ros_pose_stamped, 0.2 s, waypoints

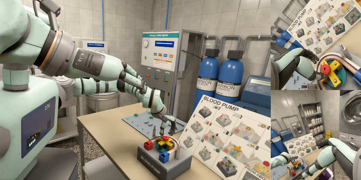R 372 -156 438, 22 80 -56, 96 -29 -4, 81, tips 13 -10 103, 18 89 104, 3 90 105. L 559 152 138, 0 0 -100, -82 -57 0, 38, tips 12 -11 105, 20 -62 105, 6 -61 105. Base. Camera 402 -474 516, 1 96 -28, 100 0 5
right_pose: {position: {x: 0.3720, y: -0.1560, z: 0.4380}, orientation: {x: -0.714, y: -0.518, z: -0.367, w: 0.295}}
right_gripper: {position: 0.0806}
right_thumb: {thumb_x: 0.0126, thumb_y: -0.0103, thumb_z: 0.1033}
right_index: {index_x: 0.0178, index_y: 0.0890, index_z: 0.1043}
right_middle: {middle_x: 0.0034, middle_y: 0.0896, middle_z: 0.1053}
left_pose: {position: {x: 0.5594, y: 0.1522, z: 0.1378}, orientation: {x: -0.887, y: 0.462, z: -0.001, w: 0.001}}
left_gripper: {position: 0.0382}
left_thumb: {thumb_x: 0.0116, thumb_y: -0.0107, thumb_z: 0.1046}
left_index: {index_x: 0.0196, index_y: -0.0617, index_z: 0.1055}
left_middle: {middle_x: 0.0058, middle_y: -0.0613, middle_z: 0.1050}
base: {forward: 0.0000, left: 0.0000, turn_left: 0.000}

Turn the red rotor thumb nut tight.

right_pose: {position: {x: 0.3736, y: -0.1549, z: 0.4377}, orientation: {x: -0.715, y: -0.517, z: -0.367, w: 0.295}}
left_pose: {position: {x: 0.5814, y: 0.1507, z: 0.1372}, orientation: {x: -0.887, y: 0.461, z: 0.002, w: 0.000}}
left_gripper: {position: 0.0306}
left_thumb: {thumb_x: 0.0101, thumb_y: -0.0179, thumb_z: 0.1046}
left_index: {index_x: 0.0196, index_y: -0.0618, index_z: 0.1054}
base: {forward: 0.0003, left: 0.0001, turn_left: 0.000}
